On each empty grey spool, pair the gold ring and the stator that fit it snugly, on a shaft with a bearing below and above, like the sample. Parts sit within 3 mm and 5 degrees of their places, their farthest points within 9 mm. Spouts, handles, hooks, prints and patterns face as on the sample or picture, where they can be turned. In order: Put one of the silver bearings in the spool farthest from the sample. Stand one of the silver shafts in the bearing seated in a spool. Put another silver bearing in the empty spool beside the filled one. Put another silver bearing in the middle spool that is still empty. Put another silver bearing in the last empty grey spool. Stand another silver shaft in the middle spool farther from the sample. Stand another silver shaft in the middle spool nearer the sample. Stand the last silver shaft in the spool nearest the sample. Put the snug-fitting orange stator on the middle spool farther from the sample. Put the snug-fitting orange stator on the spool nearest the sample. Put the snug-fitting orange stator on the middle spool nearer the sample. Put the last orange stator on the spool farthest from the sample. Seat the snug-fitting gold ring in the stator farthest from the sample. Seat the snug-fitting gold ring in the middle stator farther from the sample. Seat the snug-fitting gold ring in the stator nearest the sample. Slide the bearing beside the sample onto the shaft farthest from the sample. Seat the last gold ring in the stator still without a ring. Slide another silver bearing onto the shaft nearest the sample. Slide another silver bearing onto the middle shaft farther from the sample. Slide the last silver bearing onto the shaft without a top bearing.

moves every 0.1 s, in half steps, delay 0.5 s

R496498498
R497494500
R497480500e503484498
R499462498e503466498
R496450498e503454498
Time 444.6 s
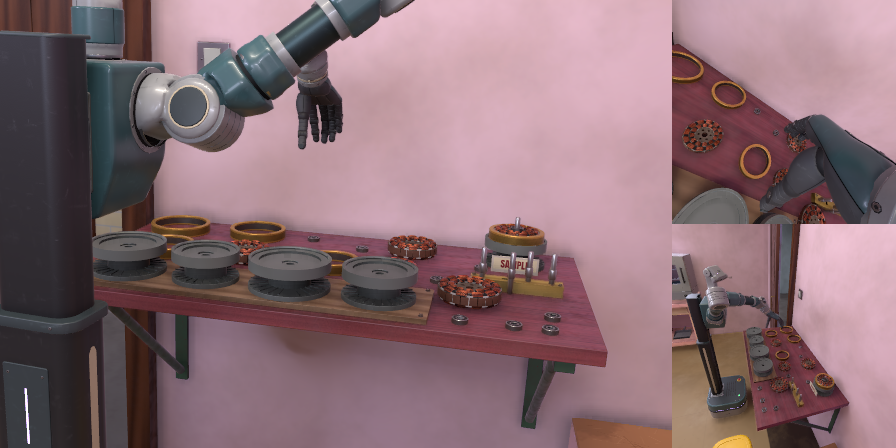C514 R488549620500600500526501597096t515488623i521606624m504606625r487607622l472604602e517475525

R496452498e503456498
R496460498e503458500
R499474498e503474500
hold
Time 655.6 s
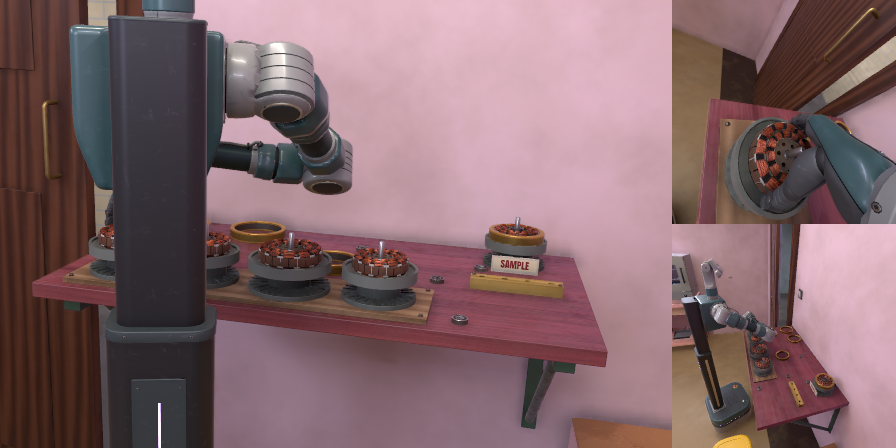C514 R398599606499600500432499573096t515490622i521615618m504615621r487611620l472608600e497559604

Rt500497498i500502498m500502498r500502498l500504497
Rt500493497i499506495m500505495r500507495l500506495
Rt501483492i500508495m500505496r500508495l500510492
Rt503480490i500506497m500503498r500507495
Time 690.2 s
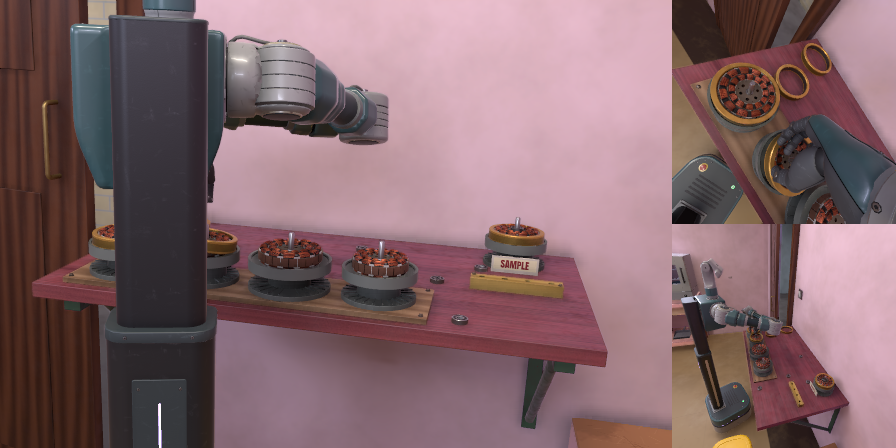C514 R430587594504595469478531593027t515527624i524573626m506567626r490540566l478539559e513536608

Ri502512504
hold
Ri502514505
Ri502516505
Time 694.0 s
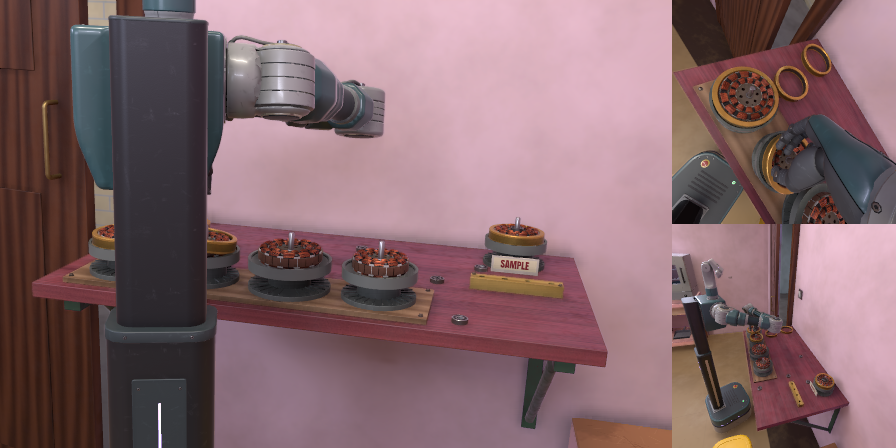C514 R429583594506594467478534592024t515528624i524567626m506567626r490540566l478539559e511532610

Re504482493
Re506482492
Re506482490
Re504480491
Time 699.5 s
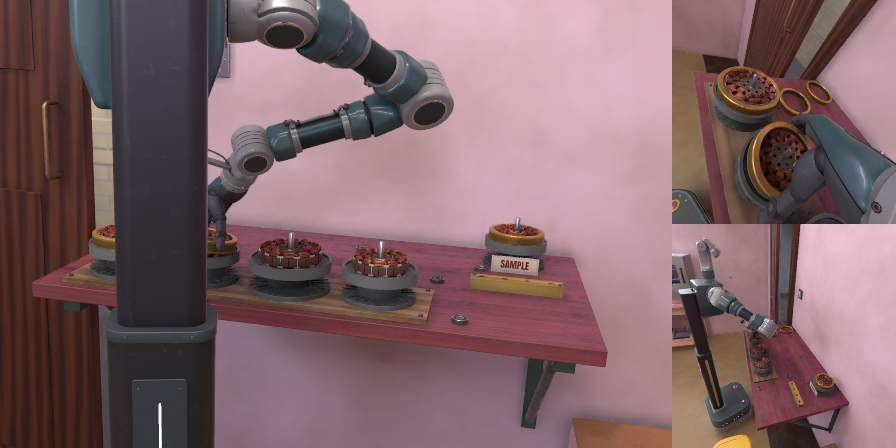C514 R438596597484598492448498585096t515475616i521618617m504617619r488617616l472612597e538521585

hold
Rt500502502
Rr500499500l500498501
Rt501504502l500497502
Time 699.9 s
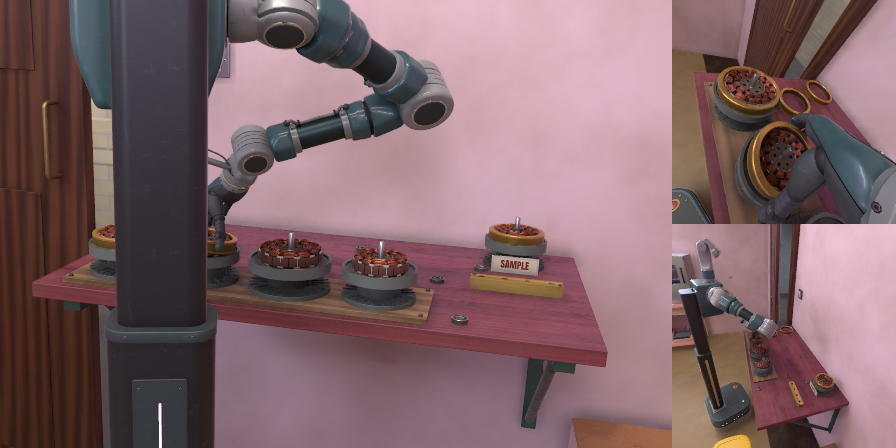C514 R438596597484598492448498585096t515479618i521619616m504619618r487614618l472606601e538521585

Rt501506503
Rr501500500
Rt500504502l501495502
Rt500506501i500498501m500498500l500512493
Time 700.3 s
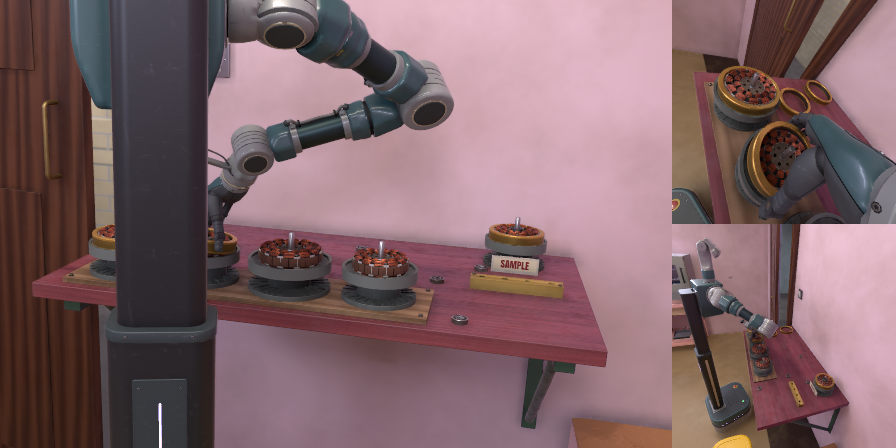C514 R438596597484598492448499585096t515482620i521619616m504619618r487615617l472601604e538521585

Rt500514503i499494503m500495501r500498501
Rt500521504i499490504m500493502r500496501
Rt500520503i499489504m500492502r500495502
R495498497504500493500t500519504
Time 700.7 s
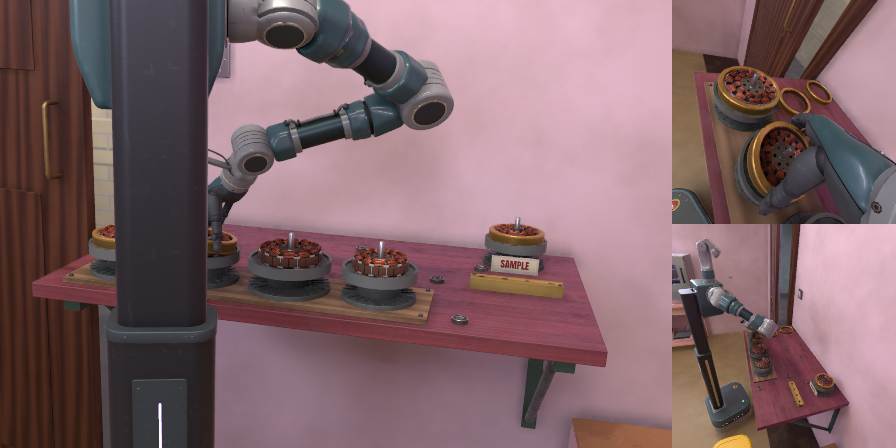C514 R439596597484598492448498585096t515485622i521619616m504619618r488615617l472598606e538521585

R493494496507500486500i500491504e478504520
R491494496508500482500
R490496494508500483500
R492500494507500486500
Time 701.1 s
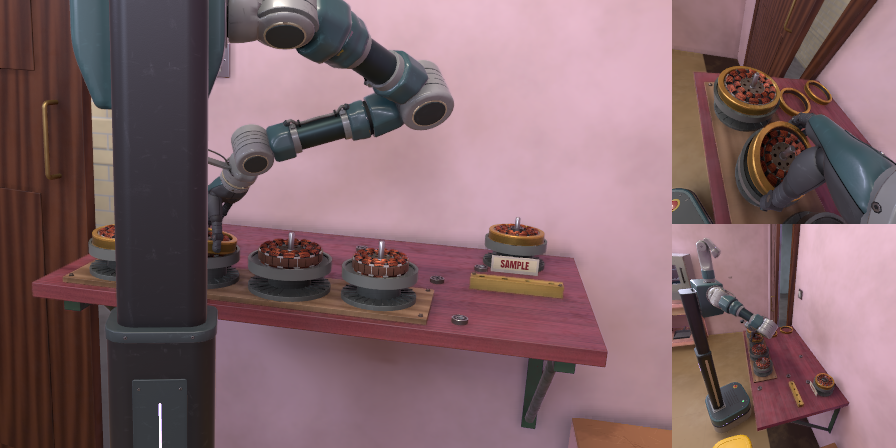C514 R438596597484598492448498585096t515489623i521617617m504618618r487615617l472609599e538521585

R493504496506500490500
hold
hold
R495500497
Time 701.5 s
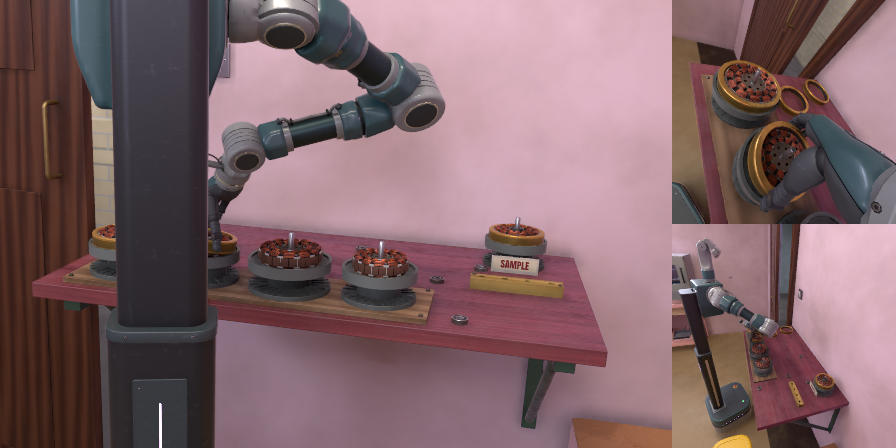C514 R438596597495600497448499585096t514488622i521617617m503618618r487614618l472609599e533524589

R495496497501500498500
R493492496503500495500t503520504m501493502
R493490496503498495500
R490490494503498495500
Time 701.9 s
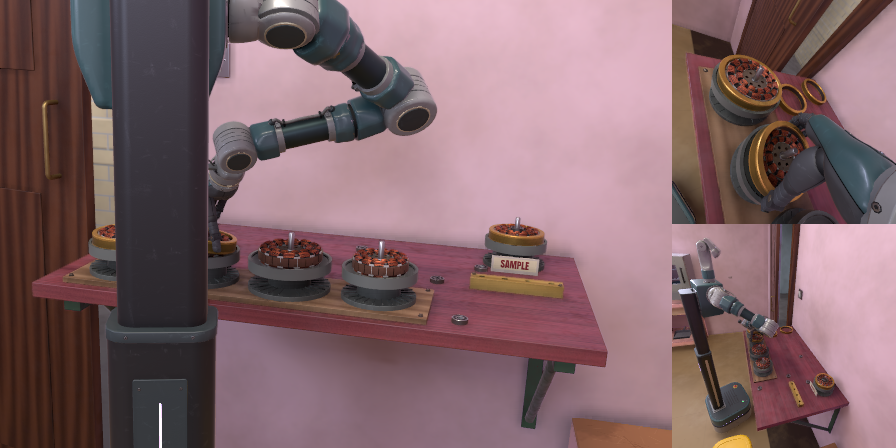C514 R438596597499600500448500586096t514488622i521617617m503618618r486614618l472609599e531525590

hold
hold
Rt500519504i499492503
hold
hold
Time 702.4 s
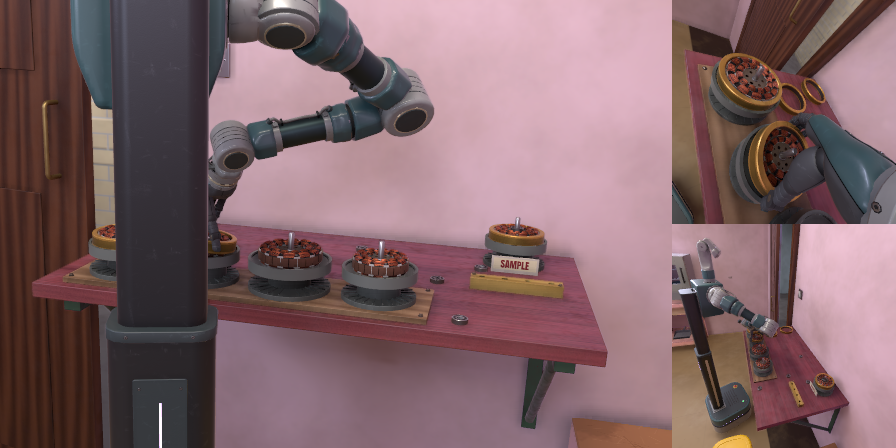C514 R438595597501600501448500585096t515489623i521617617m503618618r486614618l472609599e529526591

hold
R493498496501500498500
R493500496503500495500
R493502496503498495500
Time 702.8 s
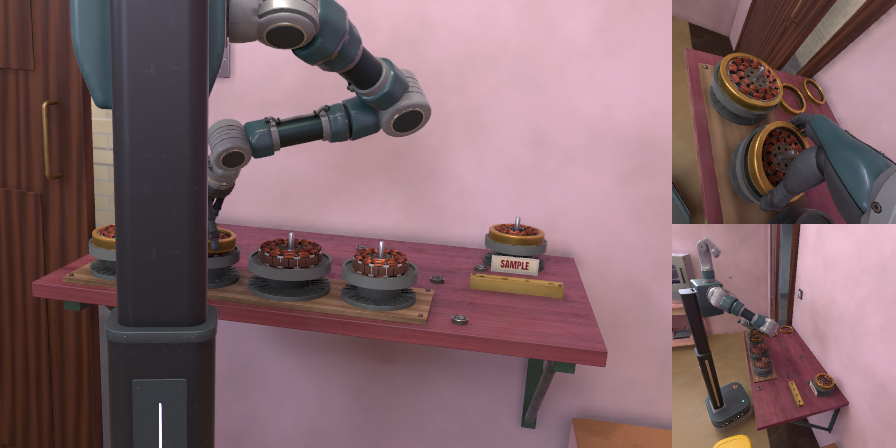C514 R438595596503600501448500585096t515489623i522617617m503618618r486614618l472609599e528526591

R495502497503498497500
R495504497i498493503m502492502r502496502
R496504499
hold
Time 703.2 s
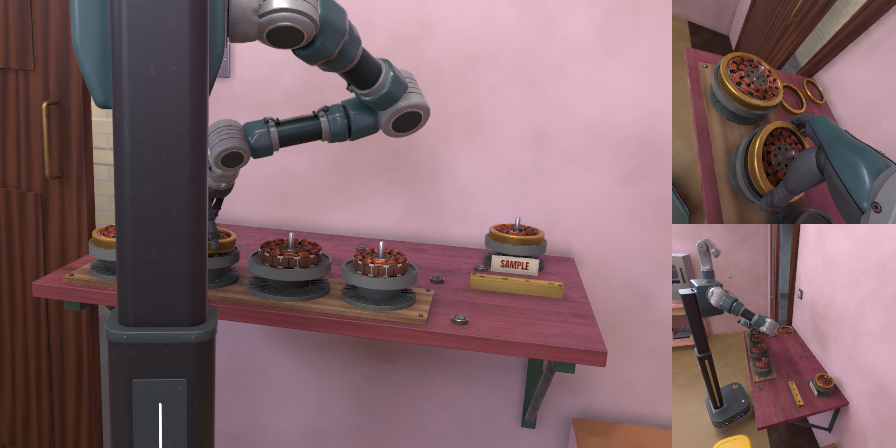C514 R438596596505600502448501586096t515489622i522617617m503618618r486614617l472609599e527527592

R498498499
hold
hold
R498500499
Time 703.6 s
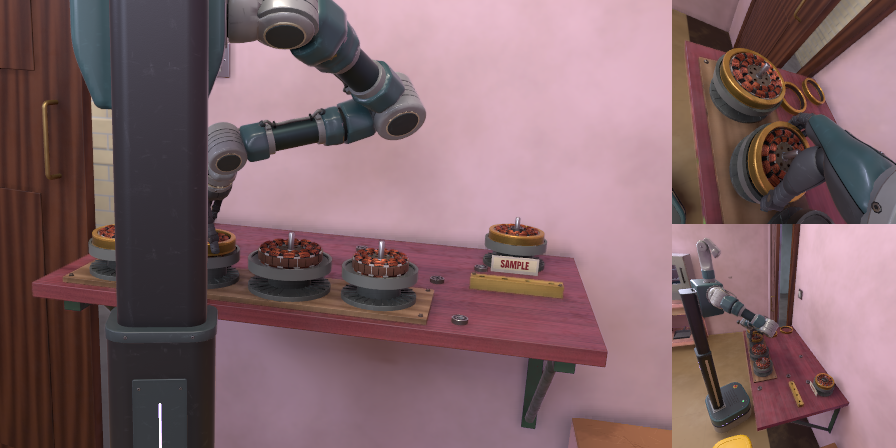C514 R438597596506600503448501585096t515489622i521617617m503617618r487614618l472609599e526528592

R498502499499500502500
R500504498
R500504500
R500504498500500502500e504494501
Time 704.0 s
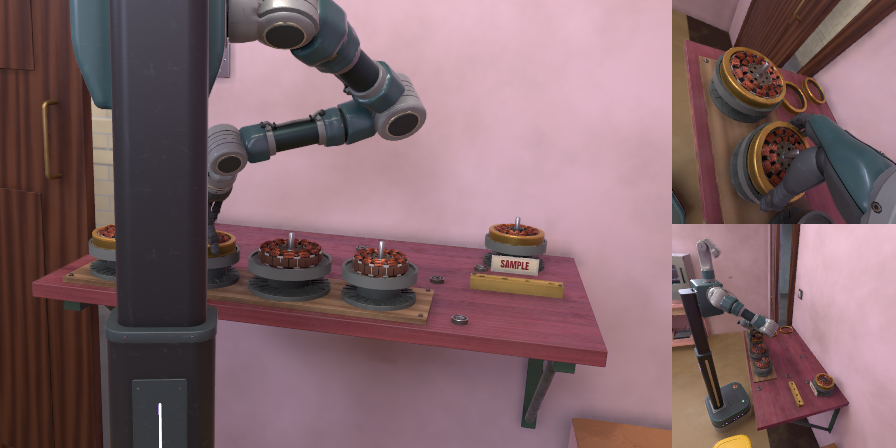C514 R438597596506600503448500585096t515488622i521617617m504617618r487614618l472609599e526528592

hold
R500502498
hold
hold
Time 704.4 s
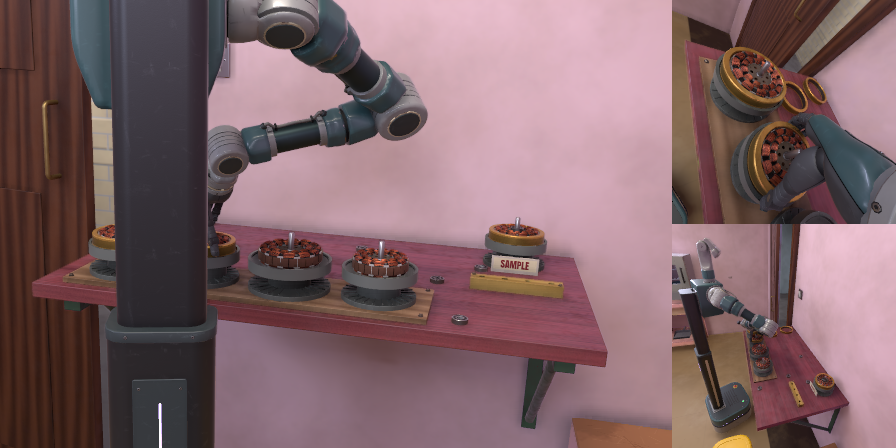C514 R438598597505600502448501585096t516488622i521617617m504617618r487614618l472609599e527528591

Rt500510502i499497501m501496501r500498501
Rt501500500i500500501m500500501r500500501l500501500
Rt500499499i500501499m500501499r500501499l500501499
Rt500498499i500502498m500502498r500502498l500502499
Rt500498499i500502498m500502498r500503498l500503498
Rt500497499i500503498m500503498r500503498l500503498
Rt500489495i500506496m500506496r500507494l501505495
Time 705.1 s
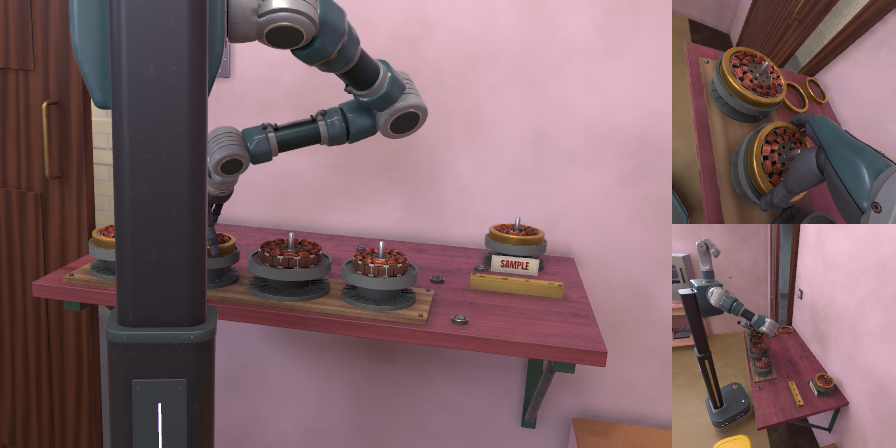C514 R438598597504600502448500585096t516488622i522617617m504618618r487614618l472609599e527527592

Rt499489494i499504497m500504497l499509492
Rt499489494i499501499m500501499r501505496l499507493
Rt497494496
Rt500496497l499502498
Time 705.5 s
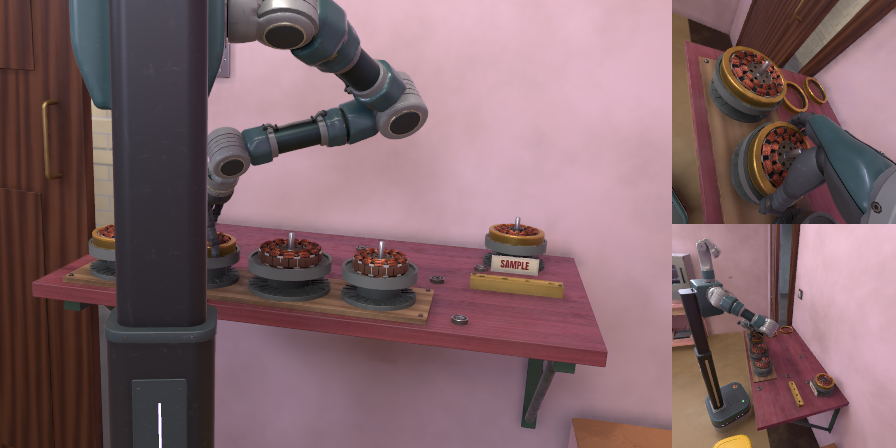C514 R438599597504600503448500585096t516485621i522620615m504620617r487618616l472612597e527527591

hold
hold
hold
hold
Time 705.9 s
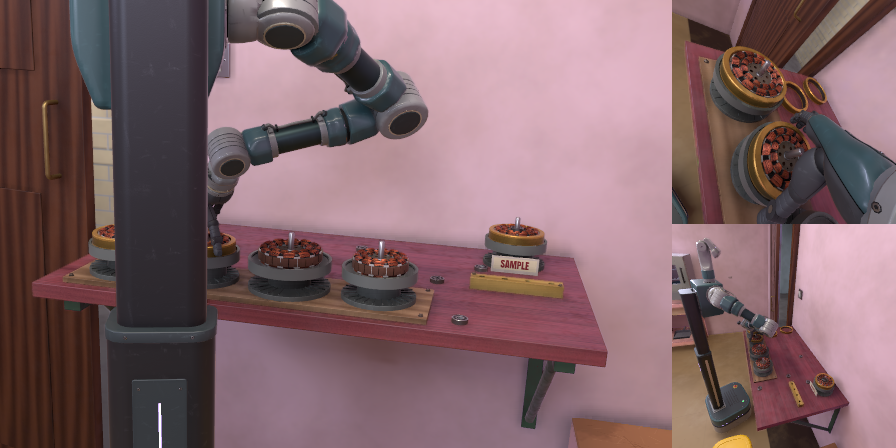C514 R438599597504600503448500585096t514472614i521623613m503623614r488624611l472618592e527527591

Rl500501499
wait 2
R498476499
R498452499
R498438499
R500440498
R500452498e504474509
R498468499
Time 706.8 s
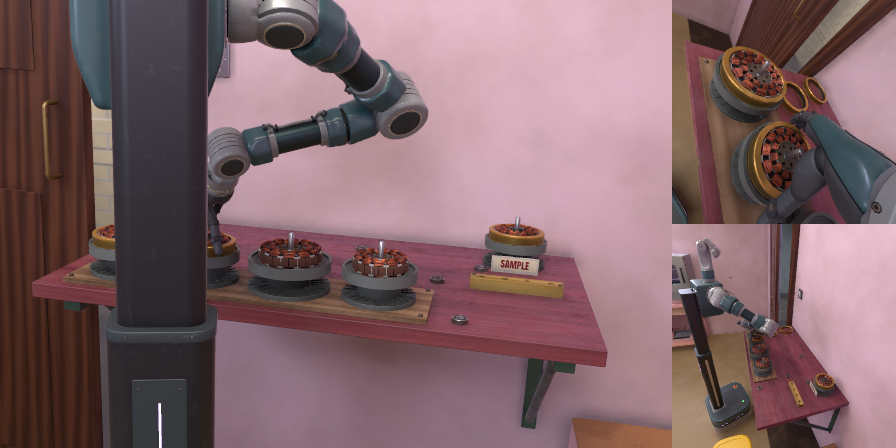C514 R438597597504600502448500585096t515471613i521623613m503623614r488624611l471619590e527526592

R497484497
hold
hold
hold
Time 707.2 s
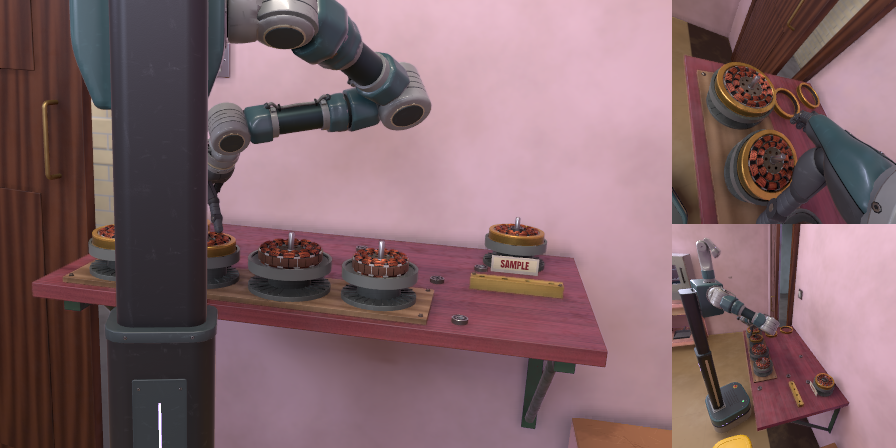C514 R438586597504600503448500585096t515471613i521623613m503623614r488624611l471620590e529522593

Ri500499501
Rt500503503i501495504m501498502r499492503l500499501
Rt502509507i502493507m502492506r499459506l501478514
Rt497515509i503486509m502487509r501424482l505442512
Rt501514507i502489507m502486509r503429459l507425484
Rt502509504i501490505r502460452l506444456
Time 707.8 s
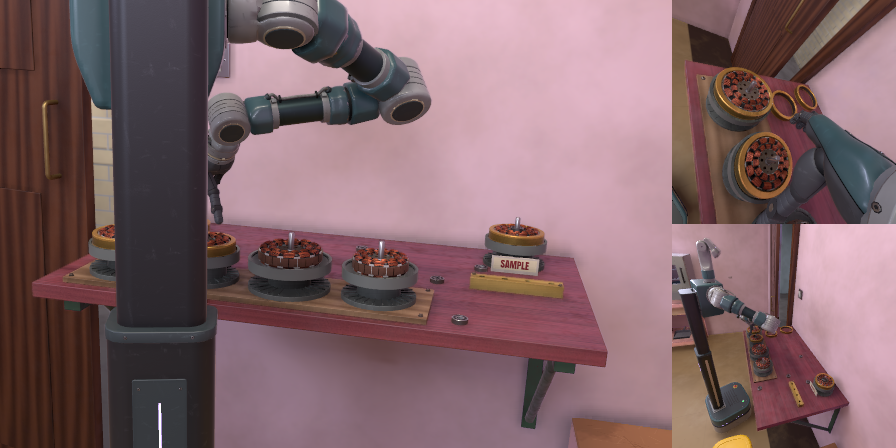C514 R438584597504600503448500585096t515471613i521623613m503623614r488624611l471620590e529521594

R498498499t501504501r501490471l503476462
Rr501499492l501497480
Rt498500500r500500498l501500497
R494494508500502500500r500500498l501500498
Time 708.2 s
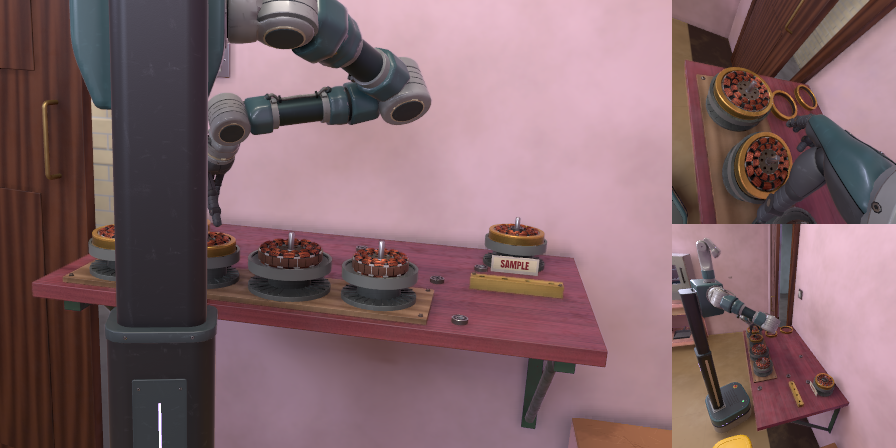C514 R438584597504600503448500585096t514484621i524611622m506611623r488550597l476562602e529521594

R485482522500504500500l500500498
R473480548500506500500t500512502i500494501m500494500r500500498
R461490574499510502500i500489501m500488500e468484529
R451504591499512502500t500511501i500489500e459490533
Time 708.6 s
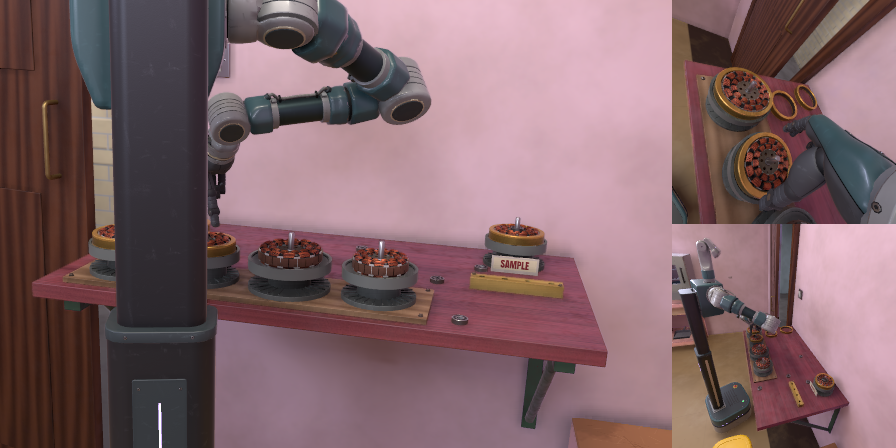C514 R438584597504600503448500585096t515488623i524605625m506607626r490540569l479539562e529521594

R448514596499514502500t500510500m500489500e452498531
R448524596500514502500t500509500i500494499m500489500e449508527
R452532593501512504500t500510500i500489500m500488500e448512522
R451538591501512504500t500510500i500488500m500488500e445516520
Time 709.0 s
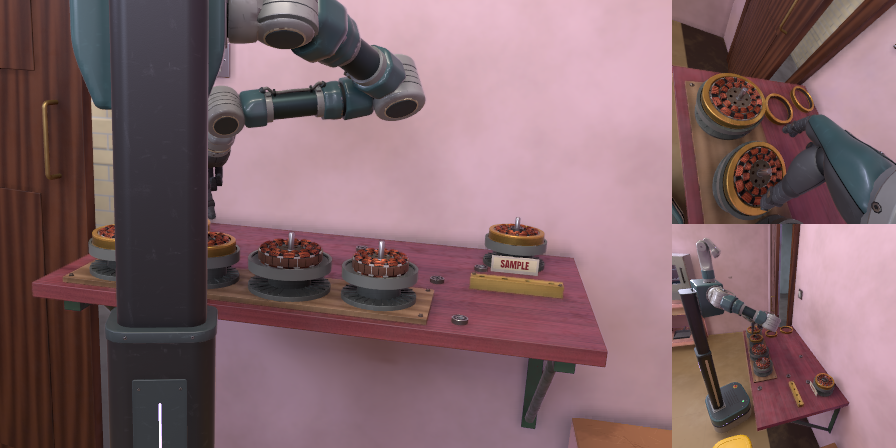C514 R433581606504600502451500587088t515496625i523598627m506601626r490540566l478539560e524519598

R453540591500512502500t500509500i500489500m500488500e439518518
R451542591500512502500t500509500i500488500m500488500e434520517
R452542593500514502500t500509500i500488500m500488500e429520514
R453542591500514502500t500509500i500494500m500494500e426520511
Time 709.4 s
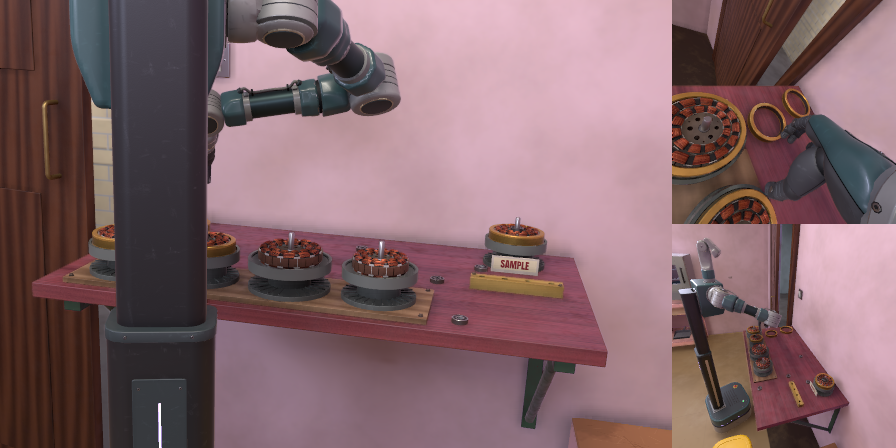C514 R423586626502600501460500592064t515507625i523587626m506586626r490540566l478539560e513519604

R456540586500512502500t500502500m500499500e423518507
R461538574500510502500t501508498i500494499m500494498r500500499l501501498e427516504
R469538557500508502500t500502500i500497500m500497500r501500500l500500499e436516500
R477532539502506501500t500506499i500497499m500497499r500500499
